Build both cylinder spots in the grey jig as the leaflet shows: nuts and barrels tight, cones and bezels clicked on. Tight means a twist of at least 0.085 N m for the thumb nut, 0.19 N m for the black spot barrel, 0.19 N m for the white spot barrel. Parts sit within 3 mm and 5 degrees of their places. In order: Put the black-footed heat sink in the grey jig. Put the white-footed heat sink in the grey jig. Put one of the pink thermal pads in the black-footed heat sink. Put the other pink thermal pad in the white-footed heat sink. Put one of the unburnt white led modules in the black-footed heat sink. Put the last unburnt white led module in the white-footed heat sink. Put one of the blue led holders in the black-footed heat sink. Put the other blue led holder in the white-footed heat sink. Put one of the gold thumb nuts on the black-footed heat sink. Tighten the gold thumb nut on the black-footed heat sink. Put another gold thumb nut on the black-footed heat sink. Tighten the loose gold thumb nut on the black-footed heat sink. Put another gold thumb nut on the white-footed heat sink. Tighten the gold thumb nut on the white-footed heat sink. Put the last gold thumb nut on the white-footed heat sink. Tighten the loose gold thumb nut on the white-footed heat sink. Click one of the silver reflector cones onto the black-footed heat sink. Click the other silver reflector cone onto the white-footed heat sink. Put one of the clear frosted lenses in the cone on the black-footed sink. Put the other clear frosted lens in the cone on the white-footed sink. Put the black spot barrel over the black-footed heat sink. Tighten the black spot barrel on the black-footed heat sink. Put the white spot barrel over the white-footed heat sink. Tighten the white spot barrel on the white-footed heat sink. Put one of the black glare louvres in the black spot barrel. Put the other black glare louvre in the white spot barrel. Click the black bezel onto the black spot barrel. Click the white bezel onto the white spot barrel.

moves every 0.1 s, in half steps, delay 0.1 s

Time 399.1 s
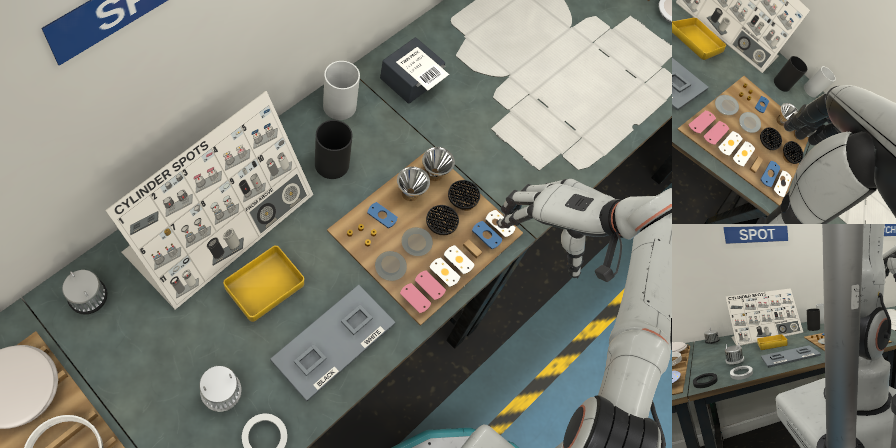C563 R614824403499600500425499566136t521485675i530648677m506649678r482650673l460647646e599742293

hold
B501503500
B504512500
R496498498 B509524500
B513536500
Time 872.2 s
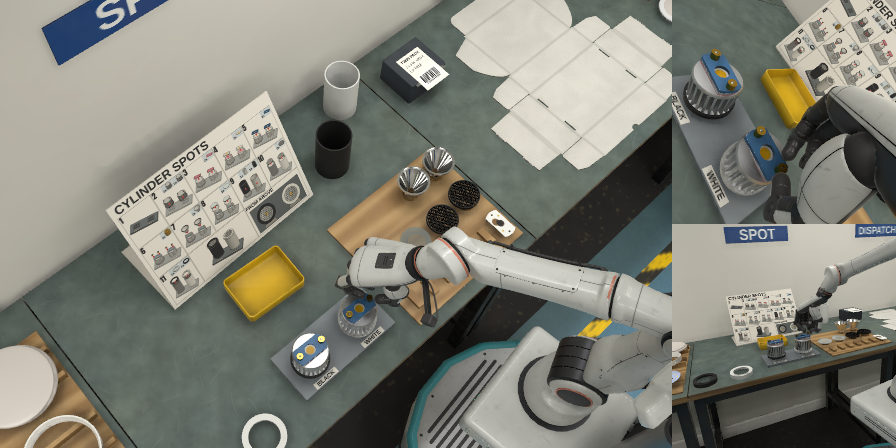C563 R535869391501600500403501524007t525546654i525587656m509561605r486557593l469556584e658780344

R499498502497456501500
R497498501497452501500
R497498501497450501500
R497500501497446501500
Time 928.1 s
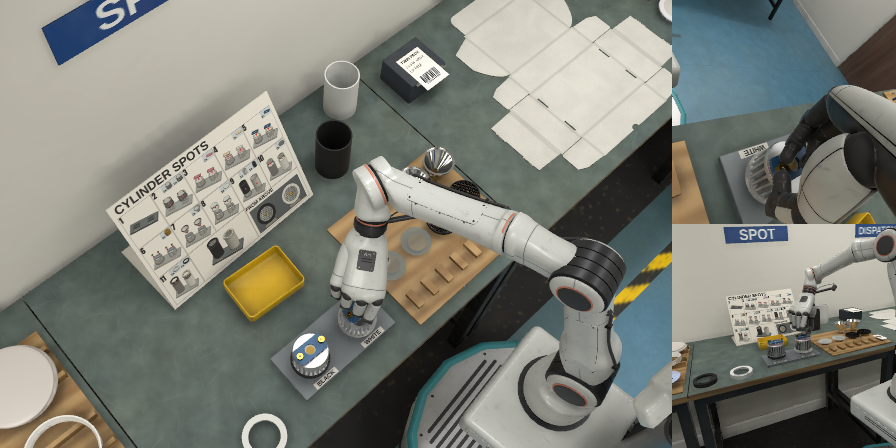C563 R534870390499600499484499401001t524549655i526580658m509562605r486557594l469555585e618783368

Rt502515493i503488492m500500495
Rm500500495r500500496l501501496
Rt502514495i502488494m500500495r500500496l501501496
Rm500500496r500500496
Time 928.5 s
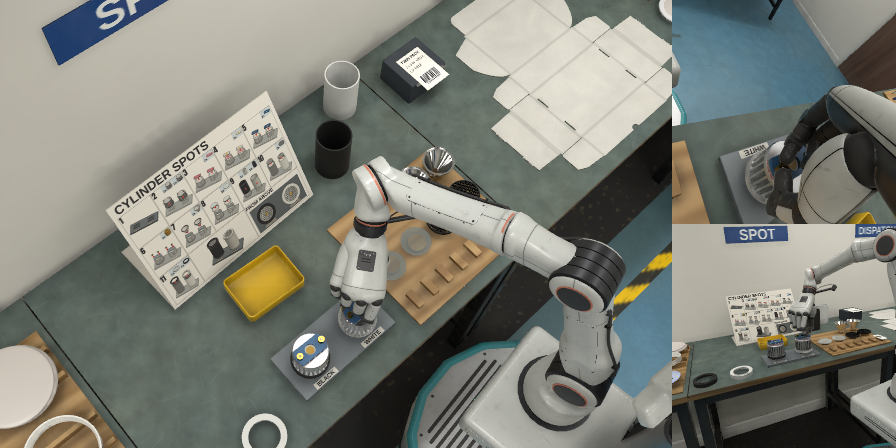C563 R534870390499600499484499401000t524552653i527579656m509562599r486557589l470557580e618783368

Ri501487494m500500496r500501496l500501497
Rt503513494m500500496r500501496l500501497
Ri502487493m500500496r500501496l500501497
Rm500501496r499501496l500501497
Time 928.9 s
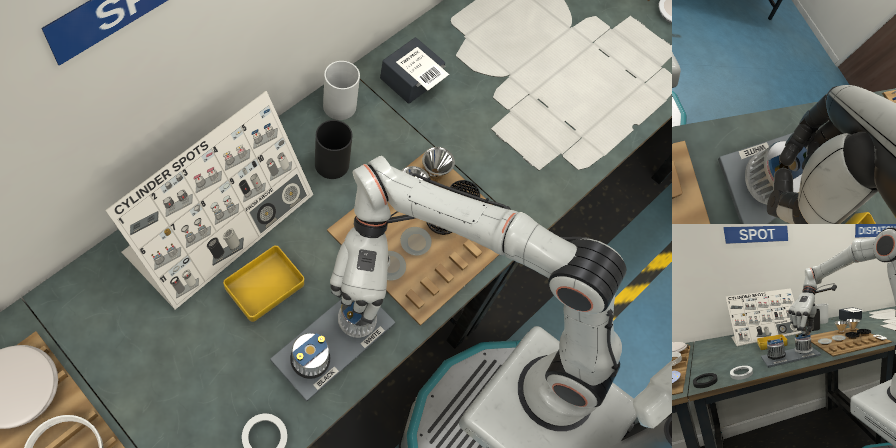C563 R534870390499600499484499401000t524552654i526579656m509562593r486558584l470558576e618783368

R500498500500512500500
R500498500500546500500m500502498r499502498l500501498
R502498501500572500500
R505498503499582502500
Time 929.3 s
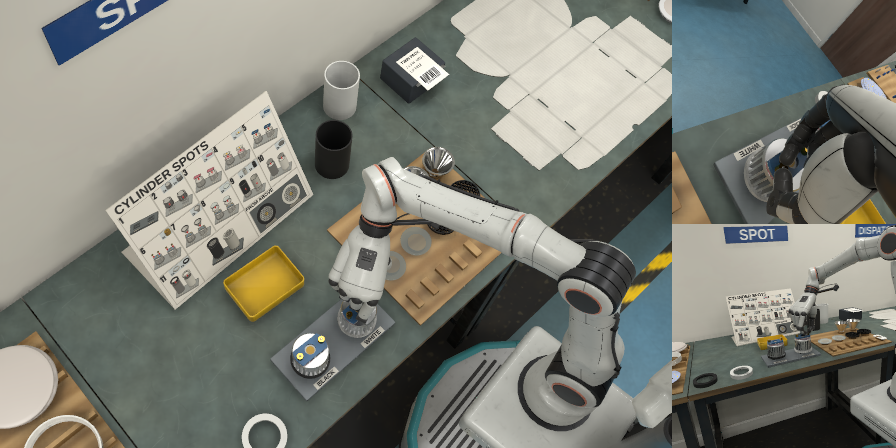C563 R534870390500600500462500407000t524552654i526579656m509564590r486559580l469559573e621781366

R505498503501584503500m500500499r500502499
R505498503501584503500
R504498502500580504500
R504498500503576504500
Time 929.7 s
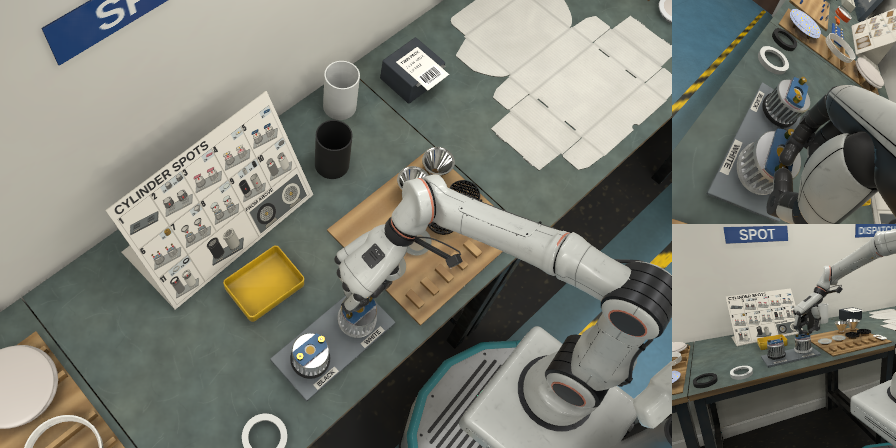C563 R534870391501600498415500447000t524552654i526579656m509564589r486561579l469560572e636778356

R504498500503570504500
R504498500503560504500
R504498500504552502500
R504500500504546502500
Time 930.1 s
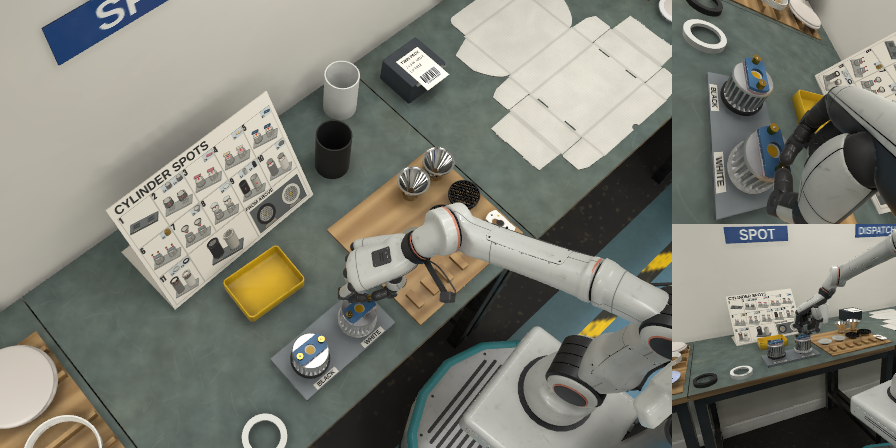C563 R535870391500600498400500494000t524552654i526579656m509564589r486561579l469560572e650778346

R503500499502544501500
R503498499502542501500
R503498499502540501500
R503500499502540501500
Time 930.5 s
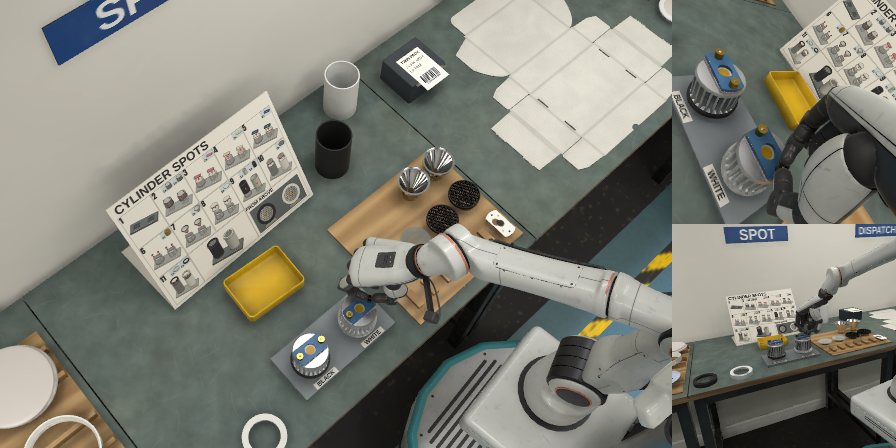C563 R535870391500600499404500528000t524552654i526579656m509564589r486561579l469560572e657779344

R503500499502538501500
R503500499500540500500
R501500498500542500500
R501500498501542498500
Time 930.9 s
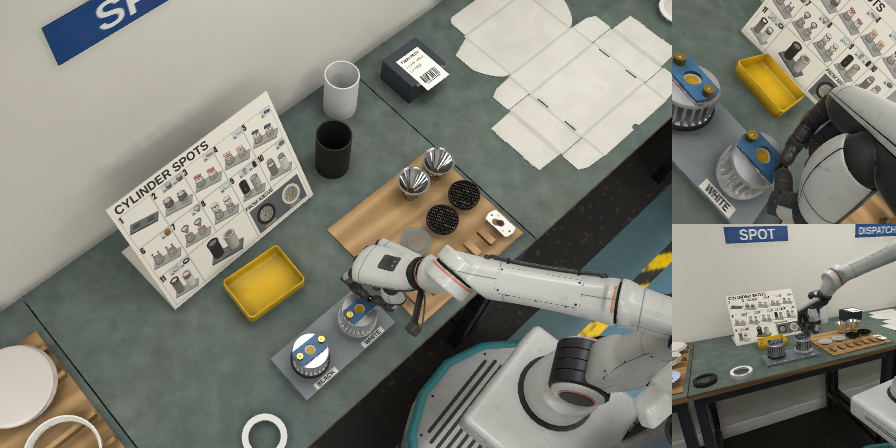C563 R536870391499600498417500556000t524552654i526579656m509564589r486561579l469560572e661780345

R503500499501544498500
R503500499501554498500
R501500498501564498500
R501500498502574496500
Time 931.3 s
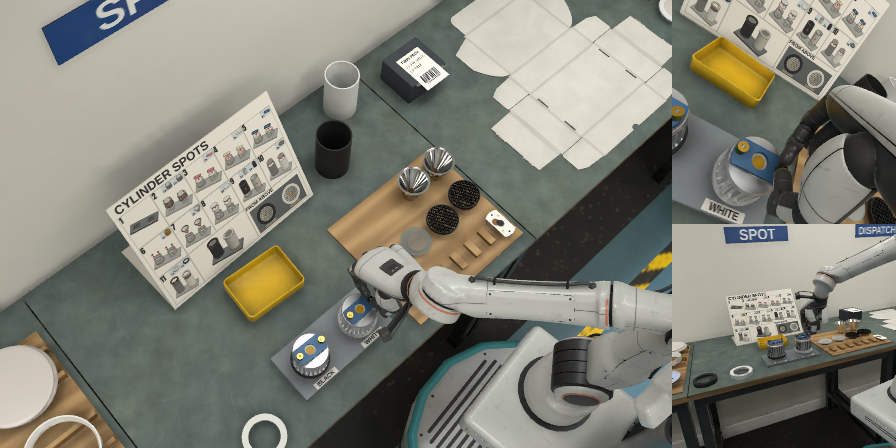C563 R536870391498600498445500583000t524552654i526579656m509564589r486561579l469560572e659779348

R501500498500580496500
R499500497499582497500
R499500497499580497500
R501500498500558496500
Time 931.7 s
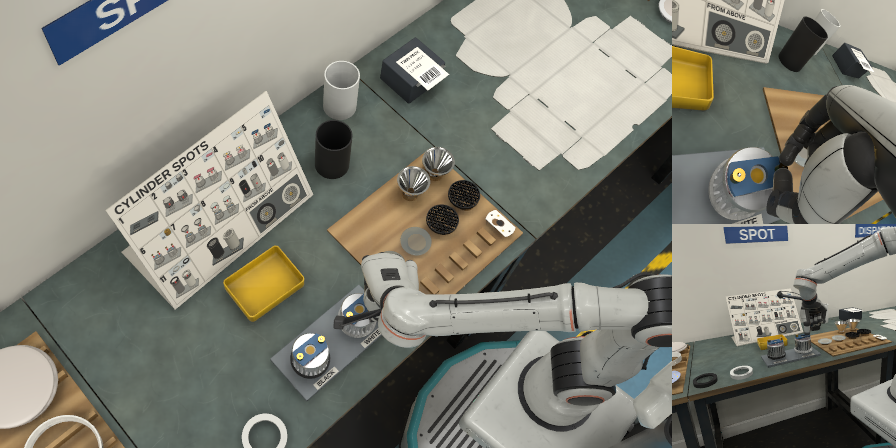C563 R536870390497600499502501600000t524552654i526579656m509564589r486561579l469560572e644778351

R500500500500524496500t503512494i502489494
Rt502506497i501495497
Rt500499500i501500500
Ri500501500
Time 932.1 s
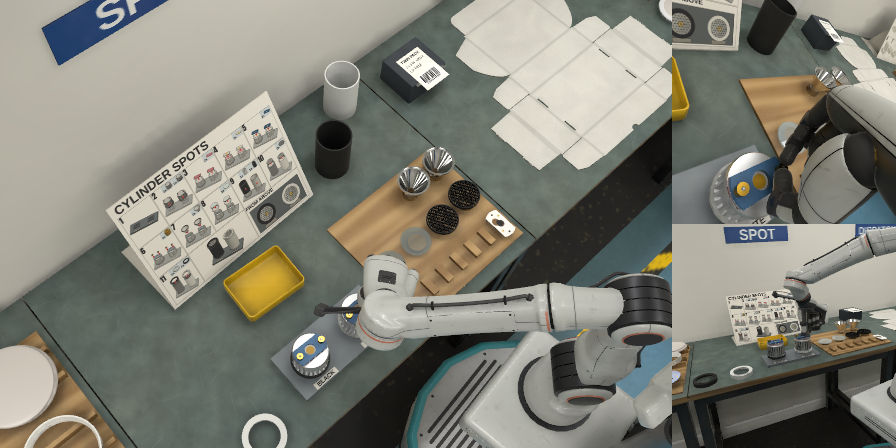C563 R536870390499600499520501598000t524552654i526580656m509564589r486561579l469560572e635778352

Rt500498500i500501500
Rt500498500i499502500
Rt500496500i499503499
Rt500496500i499506499m500498507r500497504l501498505
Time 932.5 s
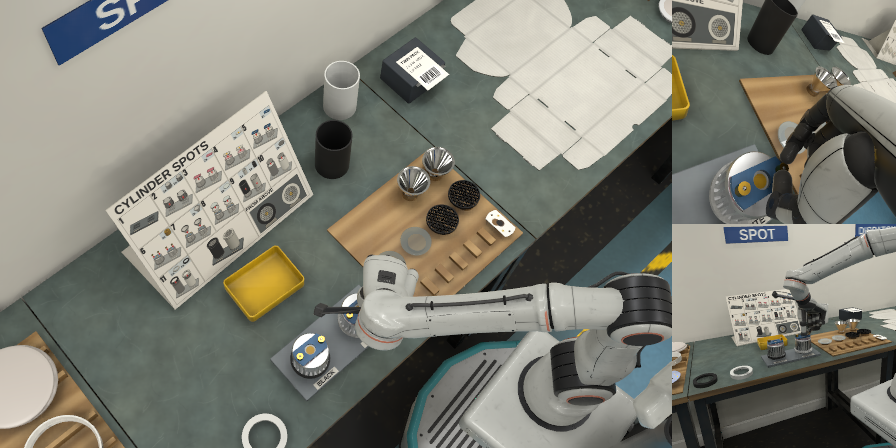C563 R536870390499600499520501598003t524549654i526583657m509564589r486561579l469560572e634778352

Rm500499508r500495506l500498504
Rt501499500i500502500m500500508r500499507l501497508
Rm499500509r500499505l500499505
Rl500500504
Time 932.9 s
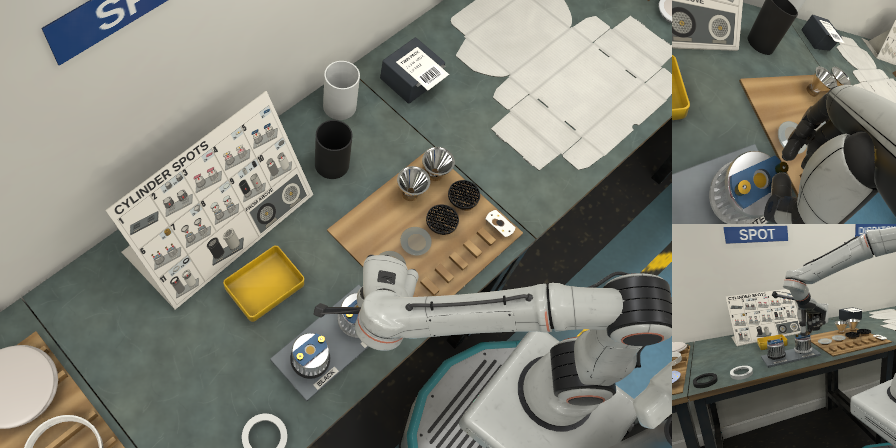C563 R536870390499600499520501598008t524546654i525588656m509563598r486558587l469556579e634778352

Rm500499505r500500503l501500502
Rm500500503r500500503l501500502
Rr500500503l501500502
Rr500500503l500500502
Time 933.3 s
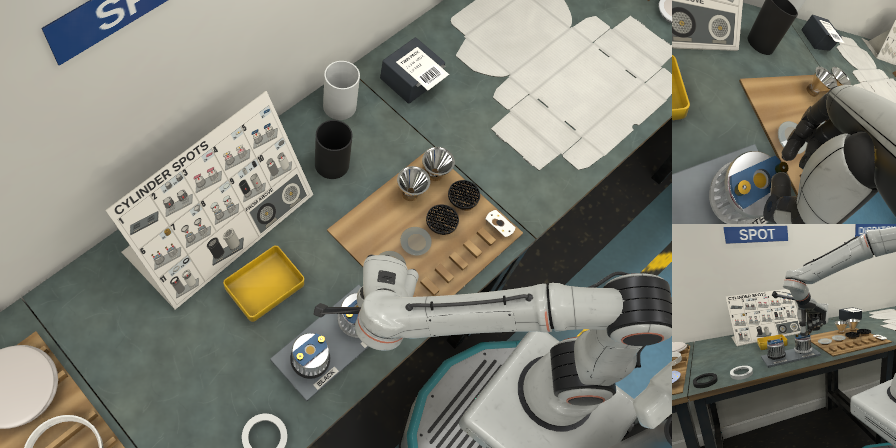C563 R536870390499600499520501598007t525546654i525588656m509561605r486557591l470556583e634778352

R502496501500490500500l500499502
R502492501501474498500r500500502
R501492503501450498500
R501496503500428500500l501500500
